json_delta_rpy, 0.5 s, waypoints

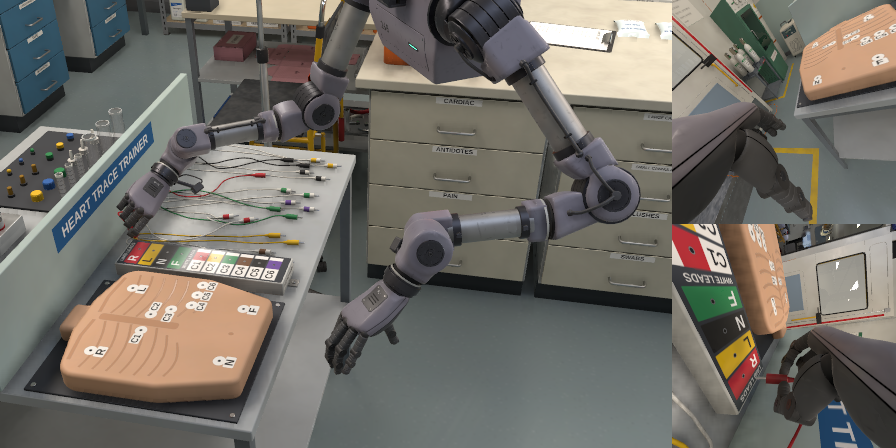R 635 -219 87, 67 -15 -73, 38 91 17, 1, tips 15 34 108, 22 55 109, 5 45 62, -12 43 56, -28 40 51. L 329 383 141, 0 0 -100, -100 0 0, 96, tips 15 12 123, 26 -105 124, 5 -106 125, -16 -106 122, -40 -102 103. Base. Camera 736 1254 1044, -32 -77 -56, -92 39 -1

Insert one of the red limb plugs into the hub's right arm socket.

{"right": {"position": {"x": -1.4, "y": -0.5, "z": -8.2}, "rotation": {"roll": 0.1, "pitch": 0.0, "yaw": -0.1}, "grip": 0.00, "thumb": {"thumb_x": 3.0, "thumb_y": 5.0, "thumb_z": -2.0}, "index": {"index_x": 0.0, "index_y": -5.0, "index_z": -2.0}, "middle": {"middle_x": 0.0, "middle_y": -0.2, "middle_z": 0.2}, "ring": {"ring_x": 0.2, "ring_y": -0.6, "ring_z": 0.5}, "little": {"little_x": 0.2, "little_y": 0.1, "little_z": 0.0}}, "left": {"position": {"x": -0.2, "y": 0.0, "z": -0.1}}, "base": {"forward": -0.1, "left": -0.1, "turn_left": 0.0}}
